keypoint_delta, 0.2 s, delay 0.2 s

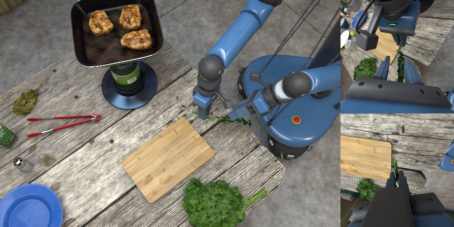R 79 1110 486, -5 97 -25, 58 23 78, 12. L 178 1048 463, -73 68 -8, 40 52 75, 40. Camera 1203, -3 91 40, 100 4 0

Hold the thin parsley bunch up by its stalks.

R506498492501500502501498490 L500499500
